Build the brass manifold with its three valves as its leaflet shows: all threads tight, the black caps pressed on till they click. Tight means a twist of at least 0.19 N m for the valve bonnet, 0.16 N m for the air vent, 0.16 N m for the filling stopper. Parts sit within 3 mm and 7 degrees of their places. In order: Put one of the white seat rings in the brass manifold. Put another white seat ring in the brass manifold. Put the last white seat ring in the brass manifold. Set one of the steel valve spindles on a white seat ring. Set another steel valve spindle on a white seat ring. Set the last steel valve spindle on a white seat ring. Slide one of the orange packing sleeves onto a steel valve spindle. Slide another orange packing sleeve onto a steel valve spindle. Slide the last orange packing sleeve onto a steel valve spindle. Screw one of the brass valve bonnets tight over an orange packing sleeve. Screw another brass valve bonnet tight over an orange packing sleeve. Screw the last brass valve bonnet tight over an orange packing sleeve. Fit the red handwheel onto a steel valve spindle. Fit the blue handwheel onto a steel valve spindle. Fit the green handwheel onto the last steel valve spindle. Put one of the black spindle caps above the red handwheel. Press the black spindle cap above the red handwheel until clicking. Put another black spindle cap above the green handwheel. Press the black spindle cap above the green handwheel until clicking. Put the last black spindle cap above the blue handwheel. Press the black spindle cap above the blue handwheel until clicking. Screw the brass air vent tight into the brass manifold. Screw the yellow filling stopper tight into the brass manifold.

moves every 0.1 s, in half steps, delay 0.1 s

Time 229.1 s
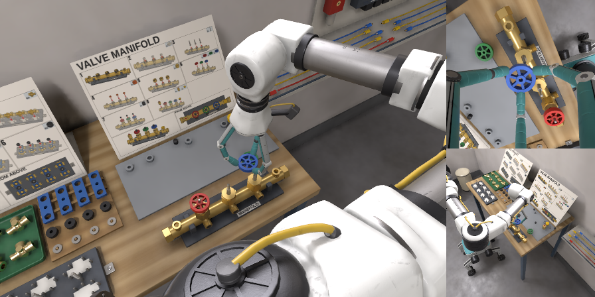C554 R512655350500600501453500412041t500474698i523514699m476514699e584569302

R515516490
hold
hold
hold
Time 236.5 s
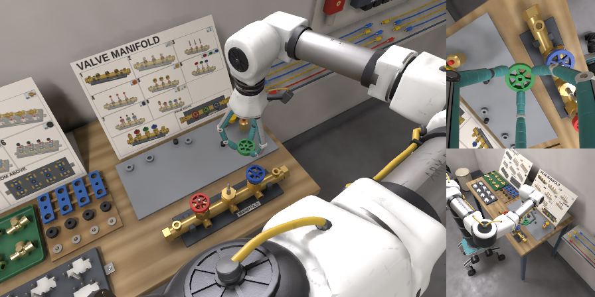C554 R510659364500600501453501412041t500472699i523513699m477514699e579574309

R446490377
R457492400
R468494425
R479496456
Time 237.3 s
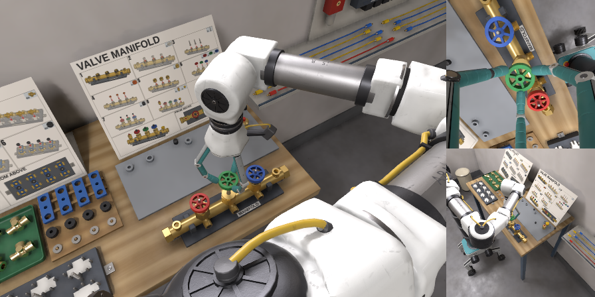C554 R499657340500600500453500412041t500472699i523513699m477514699e580573307

hold
R500506496
R500514496
R500520496
R498520498
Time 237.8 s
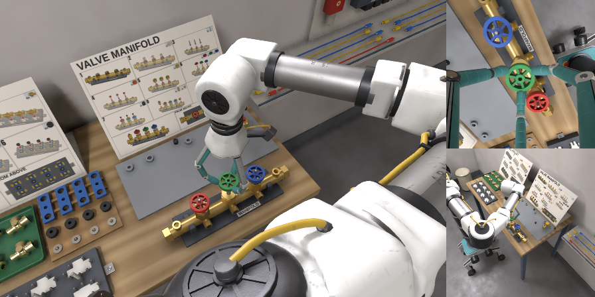C554 R499658339500600500453500412041t500472699i523513699m477514699e580574307

R498524498
R498528498
R500528498
R500522498
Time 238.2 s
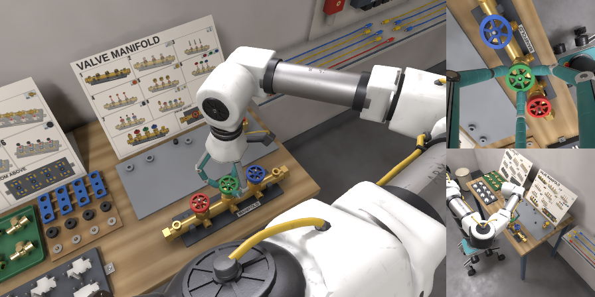C554 R499663340500600500453500412041t500472699i523513699m477514699e580575307

R500514496
hold
hold
hold
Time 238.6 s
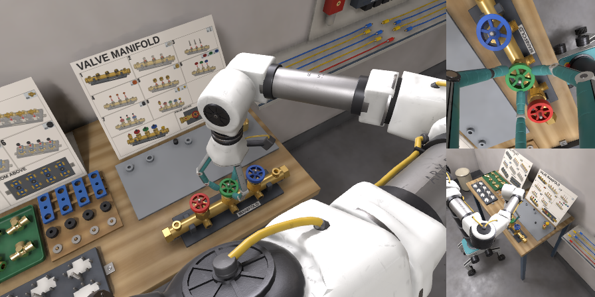C554 R499665339500600500453500412041t500472699i523513699m477514699e580576307

hold
R498498498500502498500t500506499i492495498m508495498
Rt500499500i500500501m500500501
R498498498500504500500i501500500m499500500
R498494498t500499500i501501500m499501500
R498482498t500498500i501501499m499501499
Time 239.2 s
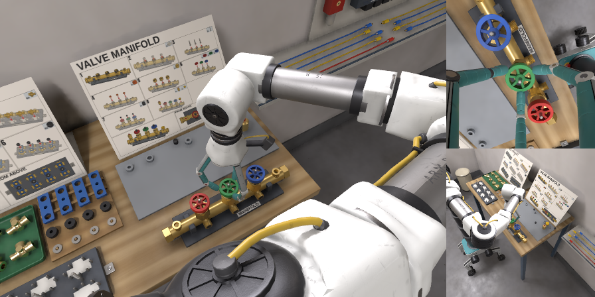C554 R499665340500600500452500412044t500471699i524514700m475515700e580576308

R496466500t500497500i502501500m498501500
R485450514t500495500i506503500m495502500e495486509
R471444531t500502500i498499500m502498500
R452462558t500509500i491495500m508495500
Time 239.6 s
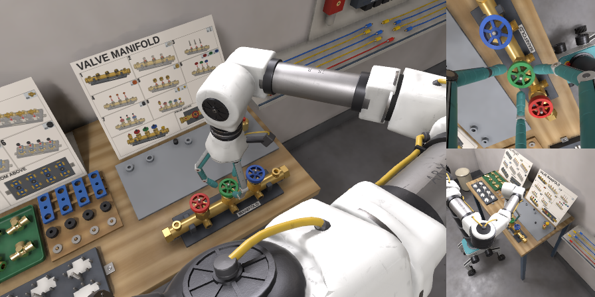C554 R498661340500600500451500413051t500467699i527515699m473516699e580575308

R434490580500498500500t500511500m510494500
R424516593t500509500i496497500m504498500
R421532599t500504500i497498500m504498500
R419538602t500501500i497498499
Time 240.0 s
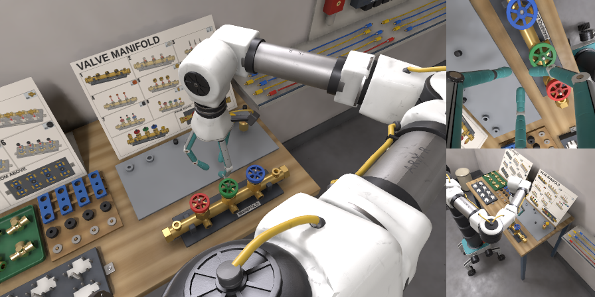C554 R490658351500600500452499412031t500478699i519511699m481511699e571579317

R419542602502498500500t500504499i491495498m509495498
R417542602t500501500i498499500m501499500e404536561
R417542604t500505499i494497498m506496498
R417542604t500499501i504503501m496502501
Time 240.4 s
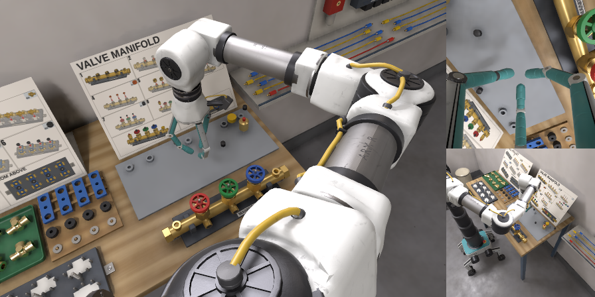C554 R477665368500600499452499412019t500482698i513507698m487508698e556587328

R421542601m497502501
R426544595504498500500
R435548582
R452548556
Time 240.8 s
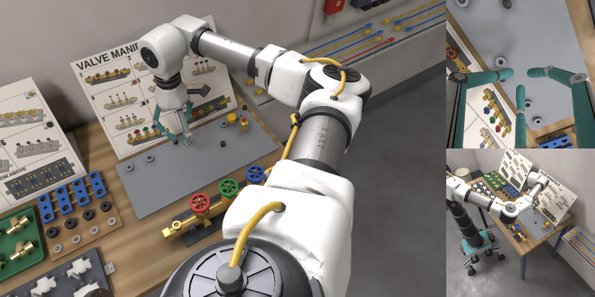C554 R464672385500600499453499412025t500481699i516510699m484509699e538592337

R471542531
R487528511
R496514502502500500500
hold
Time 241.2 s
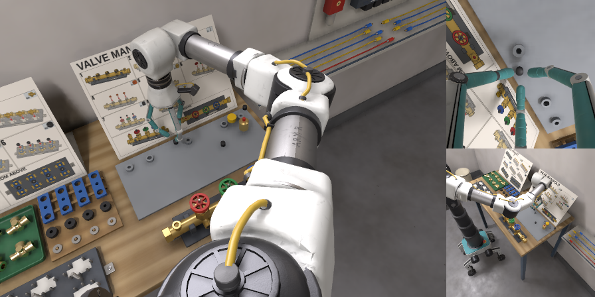C554 R458680393500600500453500411025t500481699i516510699m484510699e529595339

R500500498
hold
hold
R498512496
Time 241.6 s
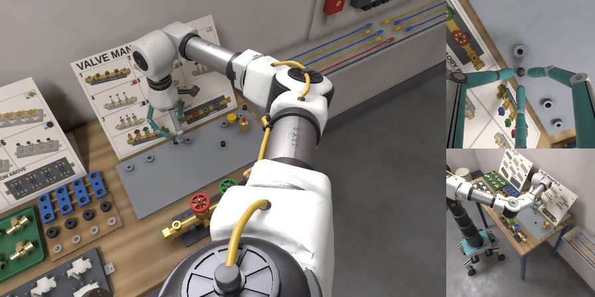C554 R458680393500600500453500411025t500481699i516510699m484510699e528595339

R498524496
R498536496
R498534496t500502500i499499500m502499500
R500526496t500505500i497498500m504498500
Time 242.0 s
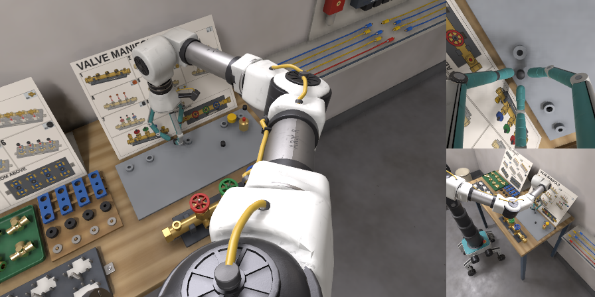C554 R458685393500600500454500411025t500481699i516510699m484510699e528596339

hold
Rt500505500i497498500m504498500
Rt500505500i497498500m504498500
Rt500505500i497498500m504498500
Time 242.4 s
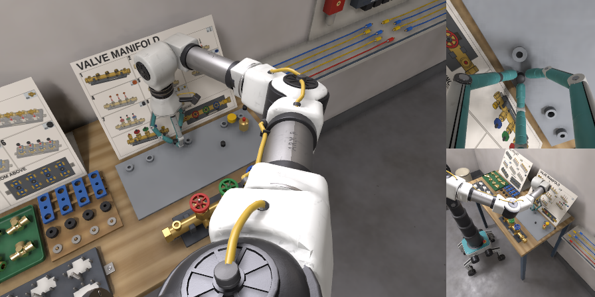C554 R458687393500600500453500411015t500487699i513508699m488507699e527598338

R498498498t500501500i496498500m500499500
Rt500503499i496498499m504497499
Rt500507497i491495496m509494496
Rt500510496i489493495m513493495
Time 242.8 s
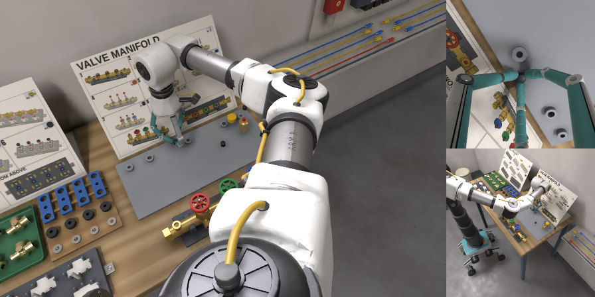C554 R458687393500600500453500412012t500489700i511507700m489506700e527598338

Rt500507497i492495496m510494496
Ri492495497
hold
hold
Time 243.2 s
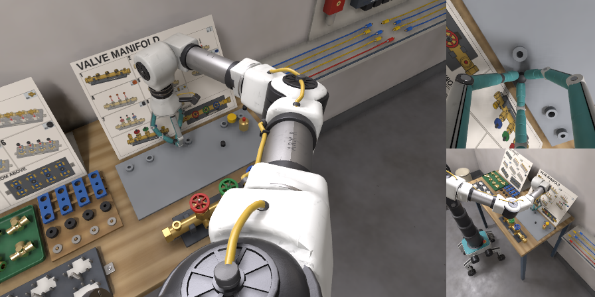C554 R458687393500600500453500411010t500490699i511507699m490506699e527598338

R501482494
R504466485
R512450462
R523440435t500507498i491494497m510494496
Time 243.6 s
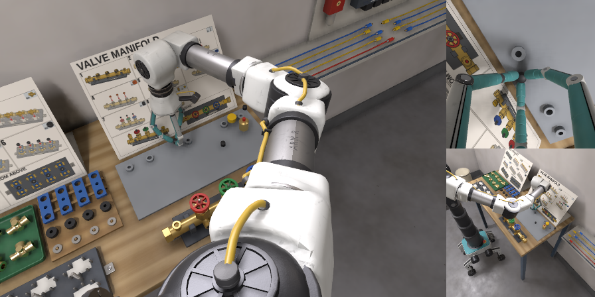C554 R458685392500600500453500412010t500490699i511507699m490506699e528597338

R532438408i490494496
R540438391t500508498i489493496m511493496
R543440380t500509497i488493495m513493495
R543440377t500510497i487492495
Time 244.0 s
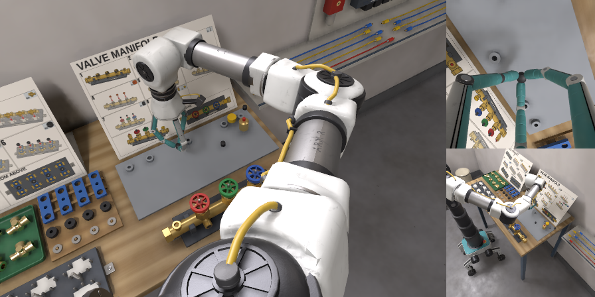C554 R464675379500600501453501412010t500490699i511507699m490506699e539594335

R545440376
R543440377m513492495
R545438376
R543440377
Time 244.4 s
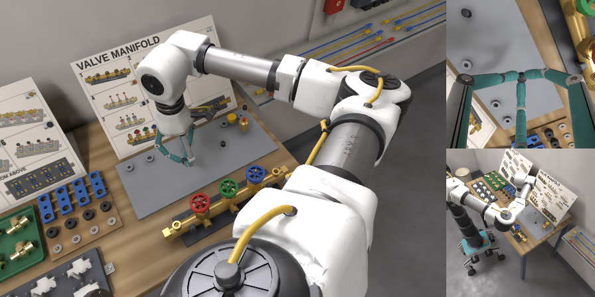C554 R471666359500600501453501412010t500490699i511506699m490506699e553589330

R543440377
R543442379e564458459
R538452391
R532468408
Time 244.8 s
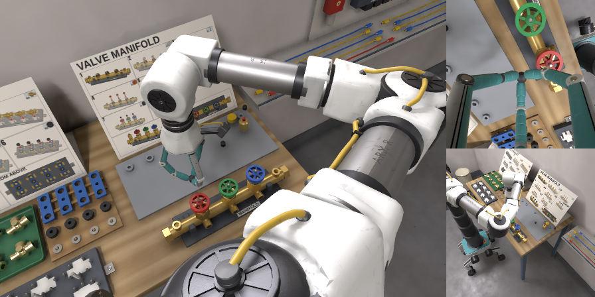C554 R478657340500600501453501412010t500490699i511506699m490506699e563584323

R521492435
R512512460
R504516479
R501512490
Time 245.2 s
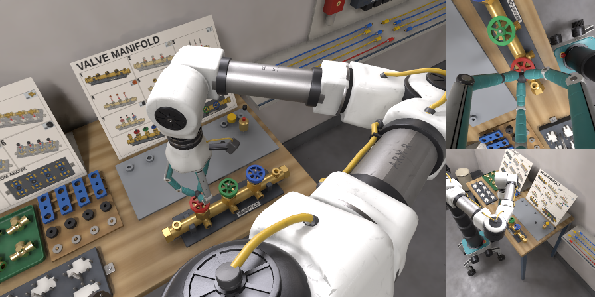C554 R481656330500600501453501412010t500490699i511506699m490506699e569581319

hold
hold
hold
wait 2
R498506500500500504500
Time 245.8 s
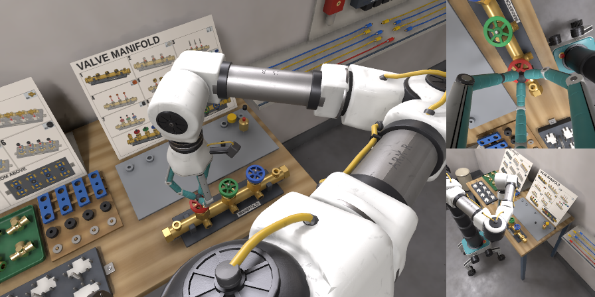C554 R482657330500600500453500412010t500490699i511506699m490506699e569581319

R500512502499500508500
R500516502499500508500
R500516500
R498516498
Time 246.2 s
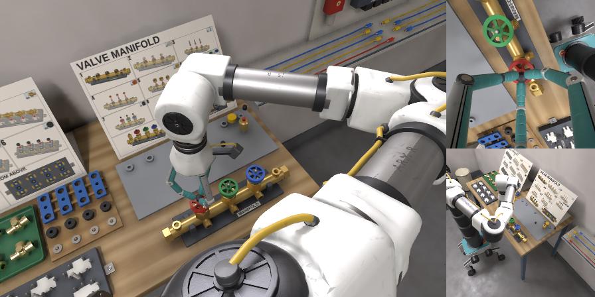C554 R482659330497600500454498411010t500490699i511506699m490506699e571581317

R498516498
hold
hold
hold
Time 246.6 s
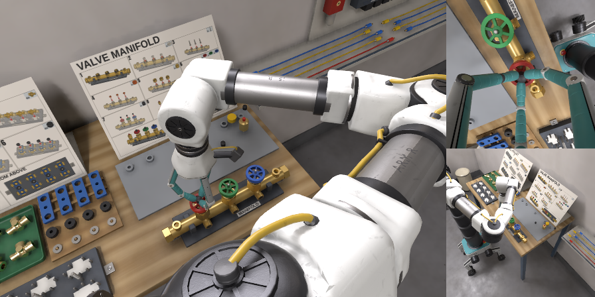C554 R482662330496600499454498411010t500490699i511506699m490506699e571582317

hold
R498498496500502500500t500507498i490495496m510494496
R498498496500504500500t500502499i497498499m503498499
Rt500499500i501500500m499500500
Rt500499500i501501500m499501500
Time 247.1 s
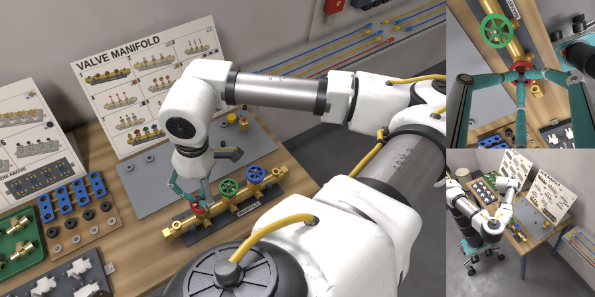C554 R482662330496600499452498412011t500489699i512507699m490507699e571582317

Rt500498500i501501500m499501500
R500496496t500498500i502501500m498501500
R498484496502498496500t500494500i505503500m495502500
R497474494501496492500t500502500i498499500m502498500
R495474494t500504500m504497500
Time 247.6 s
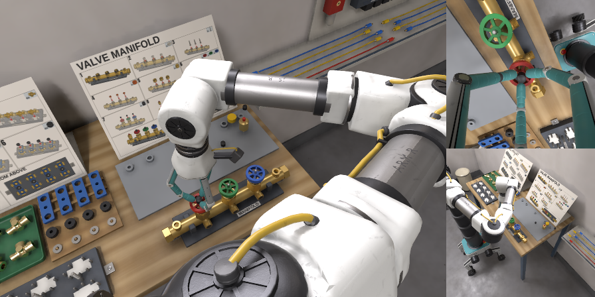C554 R482661330497600499452498412019t500486699i515509699m487508700e571582317

R497484494501498494500i496498500
Rt500504500i496498500m504497500
Rt500504500i497498500m504497500
Rt500504500i497498500m504498500
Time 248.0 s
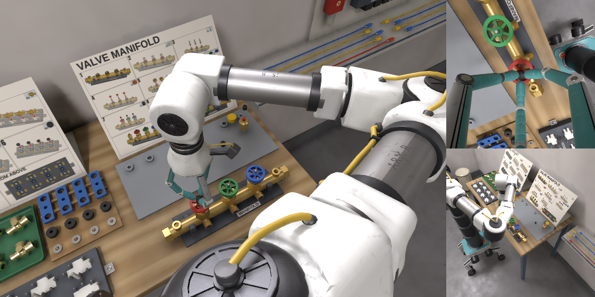C554 R482659330500600500453500411009t500490699i511507699m491505700e569582319

R498498498t500504500i496498500m505498500
Rt500504500i497498500m504498500
Rt500504500i496498500
Ri496498500
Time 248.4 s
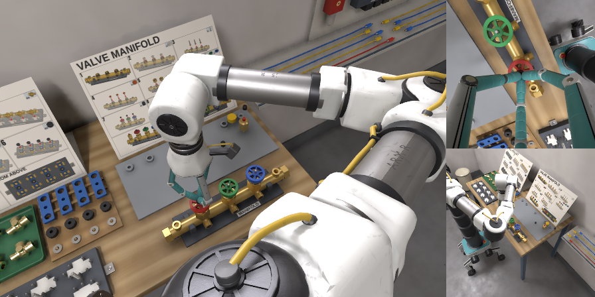C554 R482659330500600500453500411000t500494700i507504699m495504700e569582319

Ri496497500
Rt500505498i496497498m506496497
Rt500507497i494496497m509494496
R500502496
R500508496t500506498
R500514496
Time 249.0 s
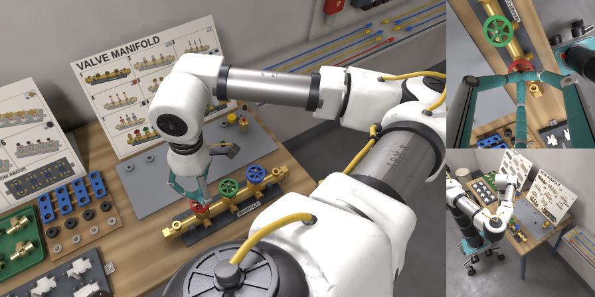C554 R482659330500600500453500411000t500496700i506504700m496504700e569582319

R498518498t500509497i491495496m511493495
R500520498i491494496
R500520498
hold
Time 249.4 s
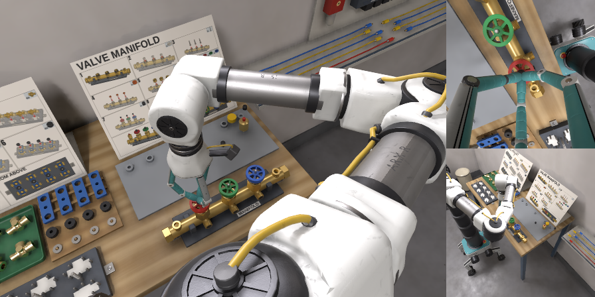C554 R481659330500600501453501411000t500496699i506504699m496504700e569582319

hold
R500506496
R500494496
R500482500
R503472508
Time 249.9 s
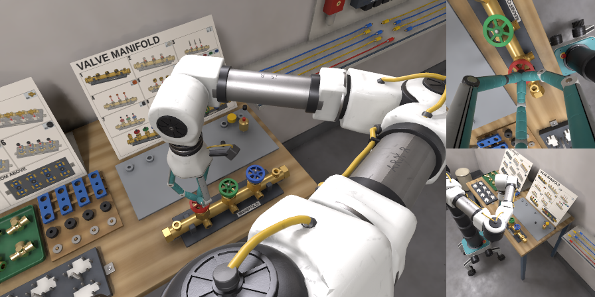C554 R481659330500600500453501412000t500496699i506504699m496504700e569582319

R507478529t500502498i496497498m505495497
R512494553t500492499i505502499m495501499
R517518583t500486500i510506500m488505500
R521536602t500487501i510506501m488506501
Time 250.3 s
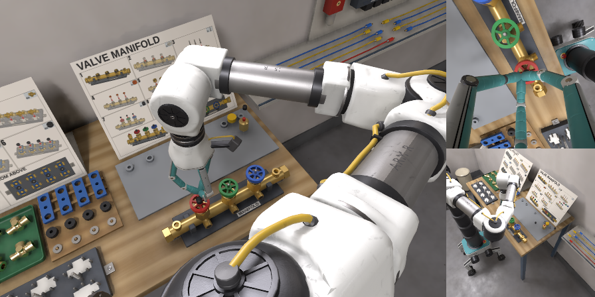C554 R483657334500600500453500412000t500494699i506503699m495503699e569581319

R525548616i507504501m492505501
R526552622
R528554624e485510512
R528554624
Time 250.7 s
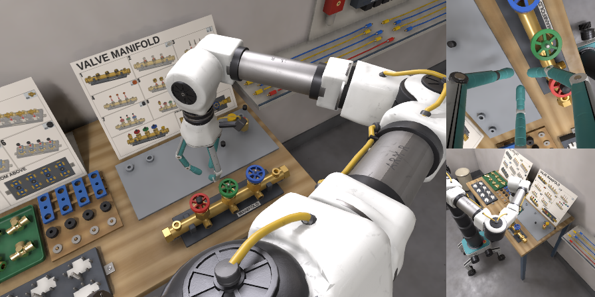C554 R486663352500600499453500411025t500481700i516510699m483510700e568583319

R528554624
R528554622
R525550618
R524546608
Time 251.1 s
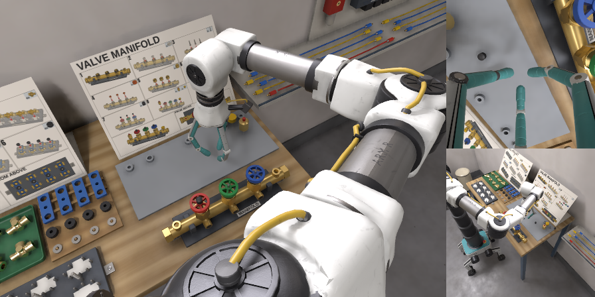C554 R491673372500600499453499411026t500481700i517510699m483510700e563586323

R520536586
R513526561
R508514535
hold
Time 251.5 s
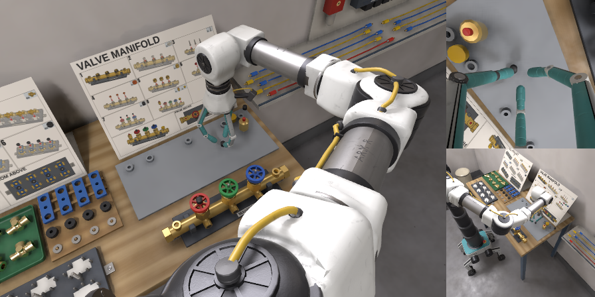C554 R494680388500600499453499411026t500481700i517510699m483510700e557589327

hold
hold
hold
hold
R498510496
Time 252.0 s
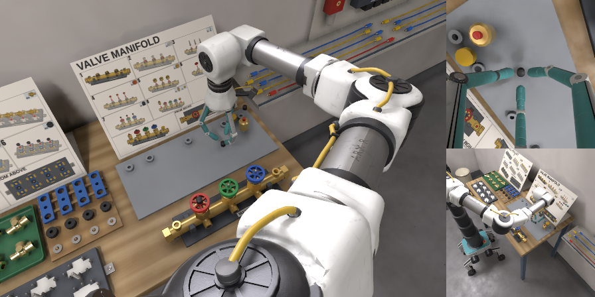C554 R495681390500600500454500411026t500481700i517510699m483510700e556590327

R496524496
R496534496
R498534496t500503500i498499500m503498500
R500526496t500506500i496498500m505497500
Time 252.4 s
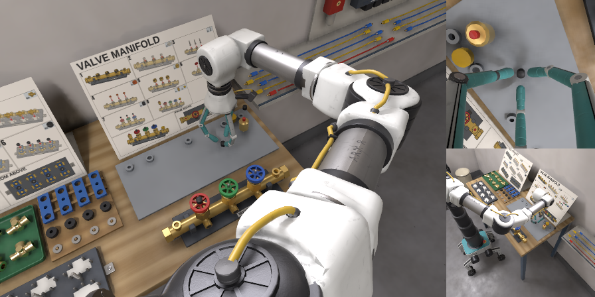C554 R495684390500600500453500412026t500481700i517510699m483510700e555591327

Ri496498500m505497500
Rt500506500i496498500m505497500
Rt500506500i496497500m505497500
Rt500506500i496497500m505497500
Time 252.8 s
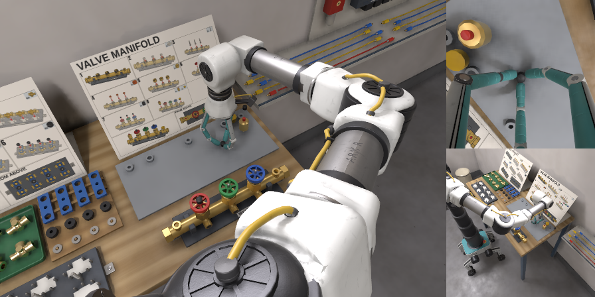C554 R495687390500600500453500412014t500487700i513507699m489507700e555592327

Rt500503498i496498498m505497497
Rt500507497i491495496m510494495
Rt500511495i486492494m515491493
Ri486492494
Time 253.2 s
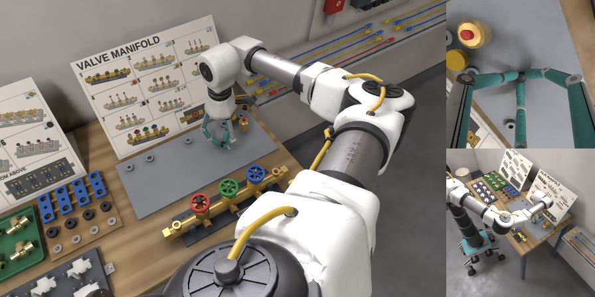C554 R495687390500600500453500411011t500489699i512507699m490506700e555592327

Ri486492494m514492494
hold
hold
R499484494
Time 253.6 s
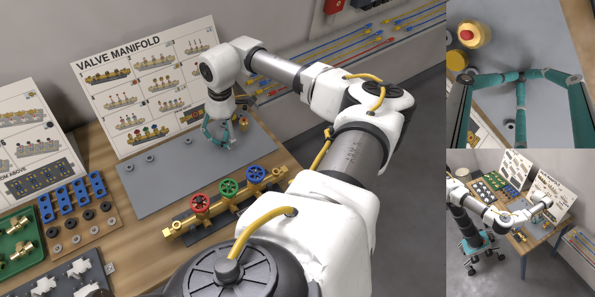C554 R495687390500600500453500411010t500490699i511507699m491506699e555592327

R499468488
R500448468
R502436441
R505428415
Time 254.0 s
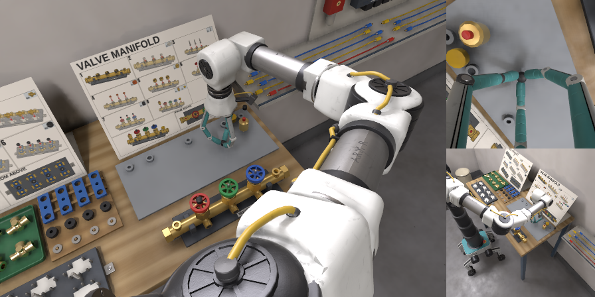C554 R495683387500600500453501412010t500490699i511507699m491506699e556591327

R507426397
R507426384
R509428380
R507428381
